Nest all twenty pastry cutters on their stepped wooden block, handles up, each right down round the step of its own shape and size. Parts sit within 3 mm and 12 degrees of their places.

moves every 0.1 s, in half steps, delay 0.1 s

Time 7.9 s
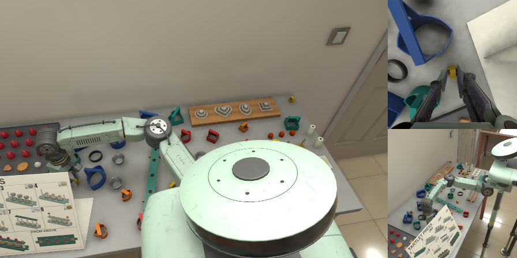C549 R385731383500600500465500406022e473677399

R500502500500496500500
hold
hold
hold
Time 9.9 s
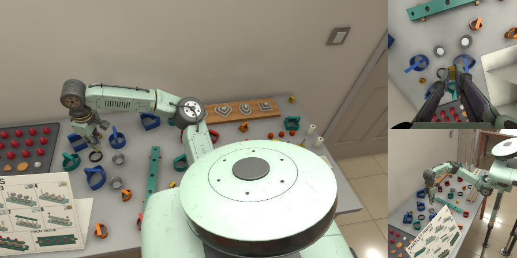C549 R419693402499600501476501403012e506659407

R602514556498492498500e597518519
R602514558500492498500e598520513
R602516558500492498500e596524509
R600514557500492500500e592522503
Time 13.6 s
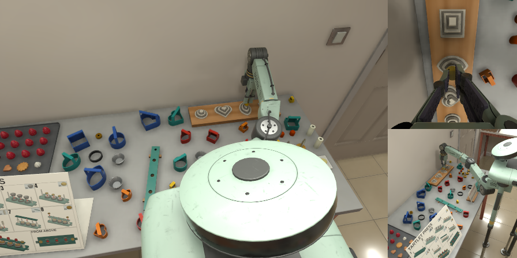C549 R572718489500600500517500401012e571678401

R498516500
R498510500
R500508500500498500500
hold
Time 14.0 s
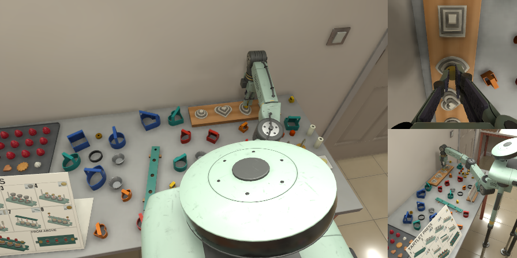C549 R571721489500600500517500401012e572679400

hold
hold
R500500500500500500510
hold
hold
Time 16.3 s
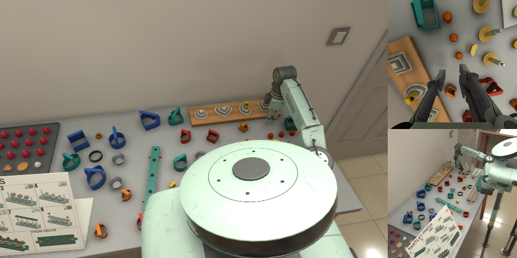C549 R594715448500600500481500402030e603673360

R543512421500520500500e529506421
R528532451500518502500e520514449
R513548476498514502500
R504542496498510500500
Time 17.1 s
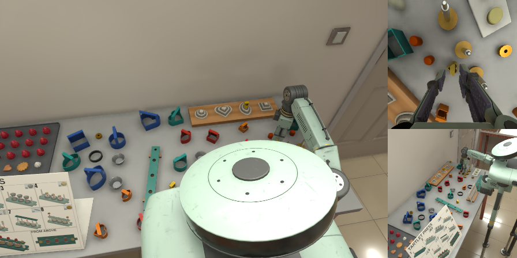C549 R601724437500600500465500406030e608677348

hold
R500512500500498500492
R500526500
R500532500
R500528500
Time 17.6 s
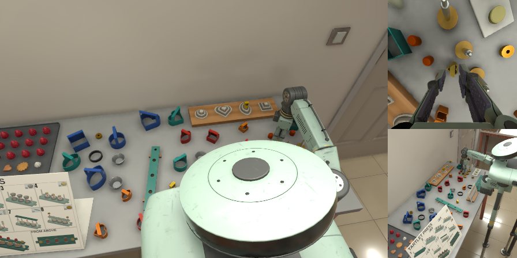C549 R601728437500600500466500406024e609680348

R500520500
R500512500500500500488
R500506500
R500502500500504500500
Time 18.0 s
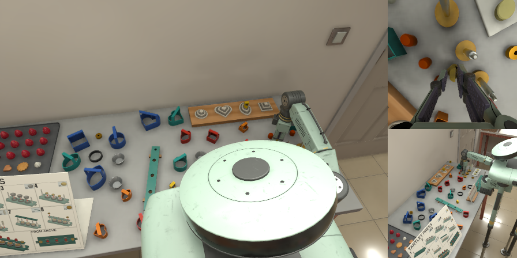C549 R601731437500600500466500406016e609682348

hold
hold
R498486500500500500497e496482504
R498468500500500500507
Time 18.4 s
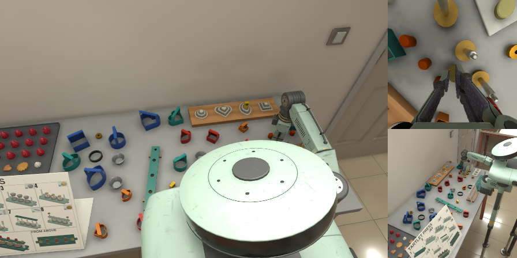C549 R601731437500600500464500407012e609681348

R500444500
R500428502500502500500
R490434510500510500500
R479450517498522500500e485466522
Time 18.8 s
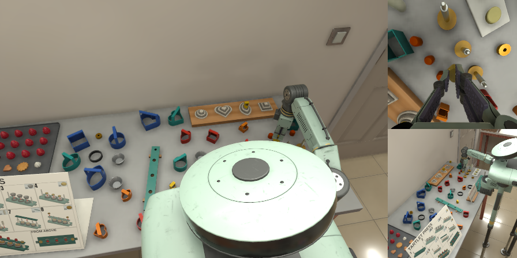C549 R601719437500600500463500407012e607675349

R473474521498532500500
R471490523500536500500
R471500525500538500500
R471500525500538500500
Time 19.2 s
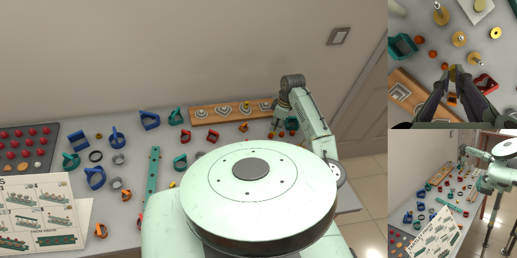C549 R595714442500600500443500418012e605671355

R469498525500540500500e487488524
R471498525502538500500e487486522
R471500525502538500500e487488524
R471500525500538500500
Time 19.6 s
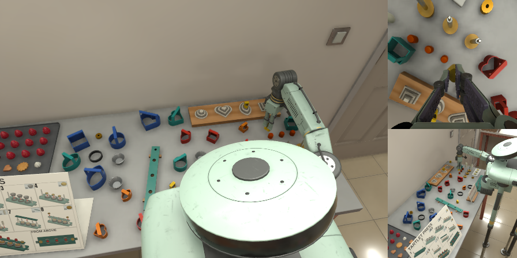C549 R589714447500600500422500437012e602669360

R471500525500538500500
R469500525500538500500
R469498525500538500500
R471498525500538500500e483488523
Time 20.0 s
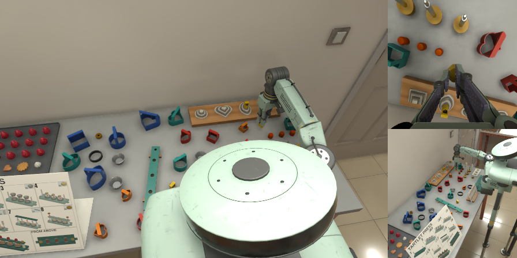C549 R582714452500600500408500461012e599667366

R471500525502538500500e483488523
R471500525502538500500e483490523
R469498525500538500500e481492525
R469498525500538500500e481494527
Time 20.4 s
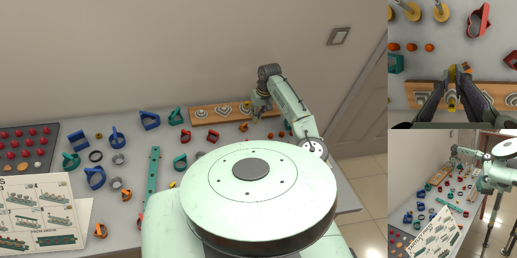C549 R576714457500600500401500488012e595665371

R471500525500538500500e481494525
R471500525500538500500e479492525
R469498525500538500500
R471498525502538500500
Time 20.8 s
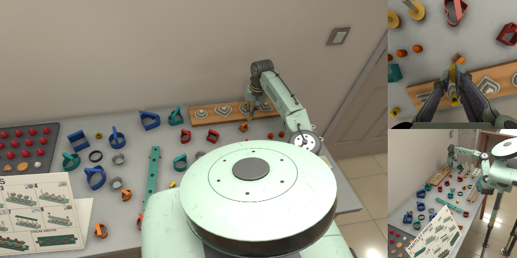C549 R570714463500600499401500516012e590664377

R469498525502538500500
R471500525500538500500
R471500525500538500500e475492525
R469500525500538500500e473490525
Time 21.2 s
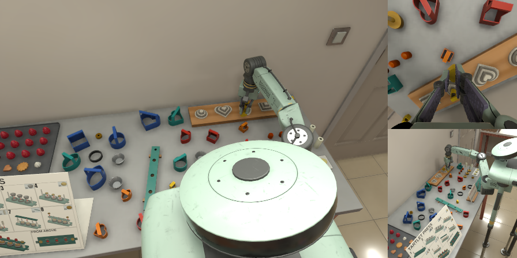C549 R563714468500600500410500543012e586663382

R469498523500538500500
R471498523500538500500
R471500525502538500500
R471498525502538500500
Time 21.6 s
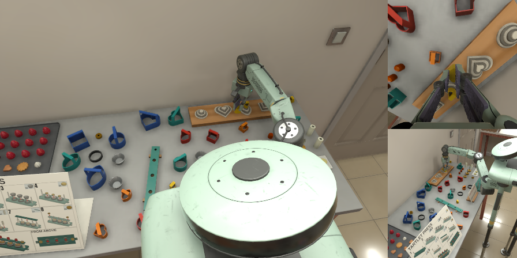C549 R557713473500600499425500566012e580662387

R469498525500538500500
R469500525500538500500e469494523
R471500525500538498500
R471498525502538500500
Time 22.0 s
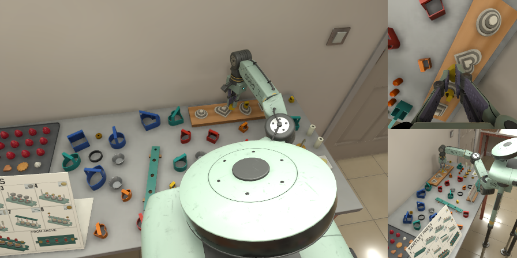C549 R551713478500600500446500584012e574662392

R471500525502538500500
R473504523500536500500
R479510517500530500500
R488516510500524500500
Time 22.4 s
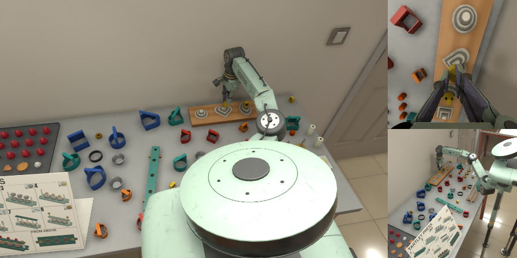C549 R545713483500600500471500596012e568663397

R494516504500518500500
R496510502500512500500
R498506500
R500502500500502500500
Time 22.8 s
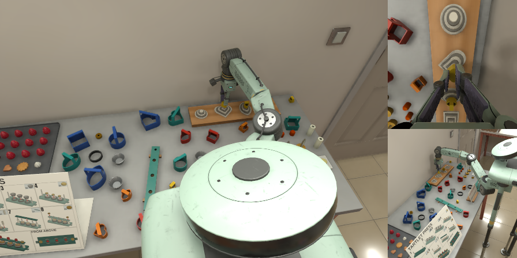C549 R543716484500600500482500598012e568664398

hold
hold
R500510500e500496498
R500518500
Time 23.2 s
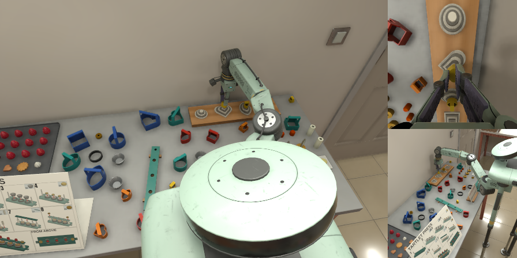C549 R543717484500600500483500598012e568664398

R500520500
R500516500
R500510500
R500506500
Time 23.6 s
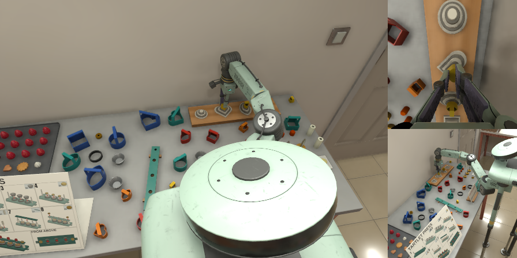C549 R543720484500600500483500598012e569665398

R500504500
hold
hold
R500500500500500500510
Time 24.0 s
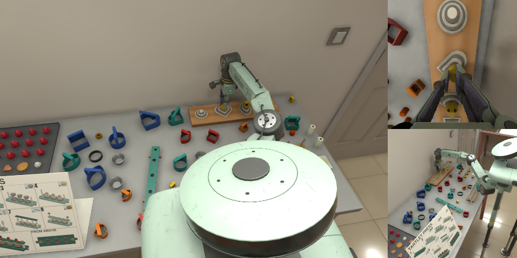C549 R543721484500600500483500598012e569665398

hold
hold
hold
hold
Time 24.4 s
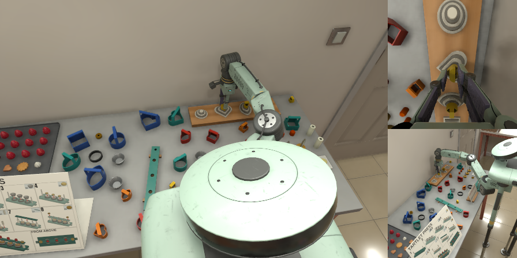C549 R543721484500600500483500598022e569665398

hold
R500484500500500500508
R498466496
R487454482500494500500
R471454463500488500500e517484481
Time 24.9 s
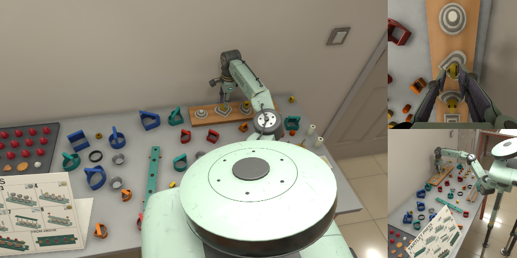C549 R542715483500600500481500598030e569663397

R452464440502482500500e533486469
R439480422502478502500e543500469
R431488414500474502500e539500467
R429490412500472500500e531498473
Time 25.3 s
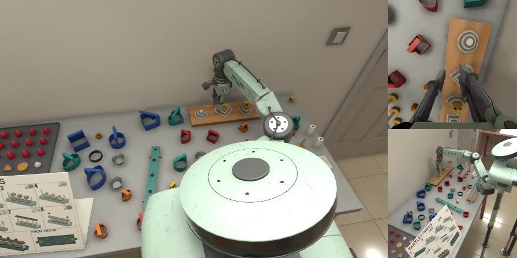C549 R531710468500600501466499594030e577661390

R425490409500472500500e527512483
R425490407500472502500
R427490409500472502500
R427488409500472500500
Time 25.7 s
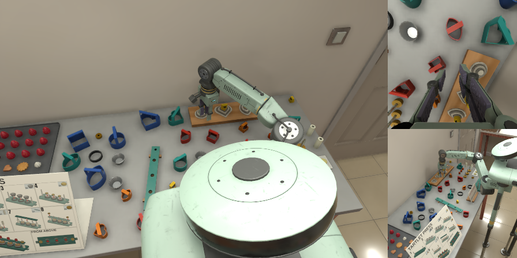C549 R516707449500600503448497585030e581662386

R427488411498472500500
R427490411498472502500e492486500
R425490407500472502500
R429488410500472500500
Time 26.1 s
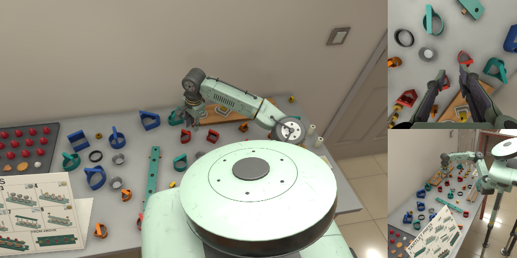C549 R501705430499600504432497573030e580659385

R427488409500472500500e477514529
R425490411500472500500e469516537
R425490411500472500500
R427488411500472500500
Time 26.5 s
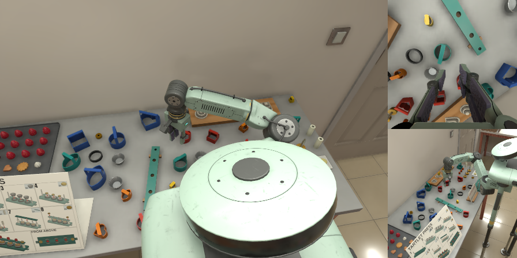C549 R486703411499600505419496558030e574659391

R427488409500472502500
R427490411500472502500e434502544
R427490411500474500500e422502547
R427490411500474500500e413490539
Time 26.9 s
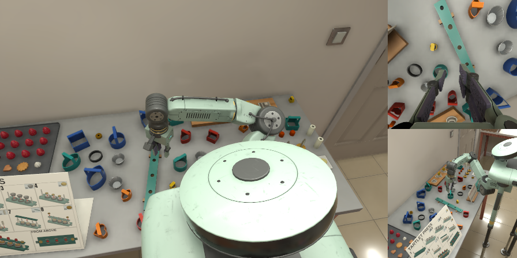C549 R471700392498600506409496540030e560657399

R429488412500472500500e403496539
R429488412502472500500e395494534
R425490409502472500500e383496530
R425488409502472500500e377496520
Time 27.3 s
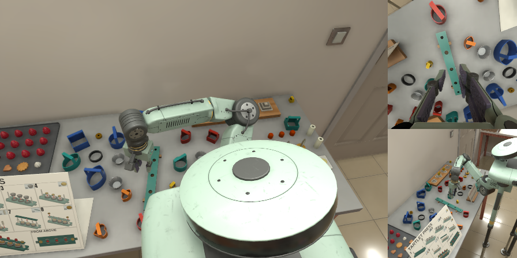C549 R456698373497600507402496521030e538655405

R427488411500472500500e380488506
R429488414500474500500e378490498
R427488409502474500500e368498491
R427490411502472498500
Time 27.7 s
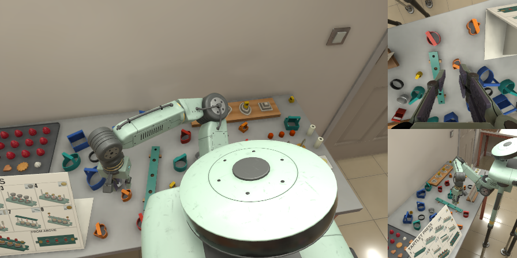C549 R441695354497600508400497502030e511654405

R429490412502472498500e375498468
R429492412502472500500e375510464
R437510422502472500500
R448534436502472500500
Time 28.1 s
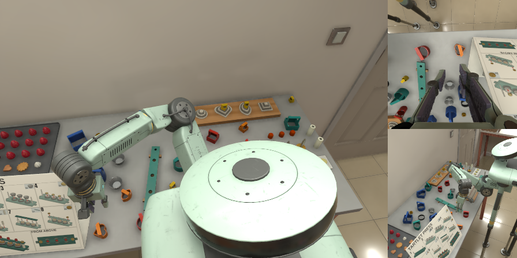C549 R427695336497600509402499482030e486654397

R469568463502474500500
R488594488500474500500
R500596502500476500500
R502580502500480500500
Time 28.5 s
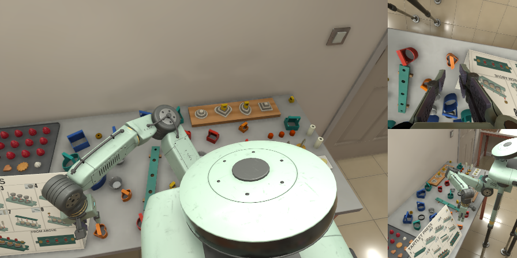C549 R423711331496599510407500464030e478662397

R500556500502488500500
R500536500500492500500
R500518500500496500500
hold
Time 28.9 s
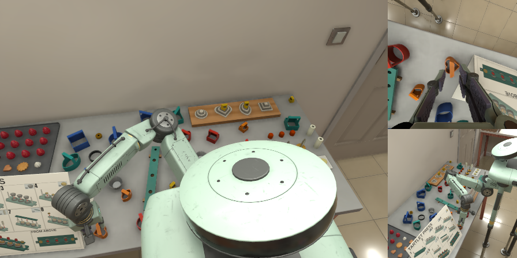C549 R423720331495599510410500457030e477667399

hold
hold
R502514500500500500492
R502526500e500504502
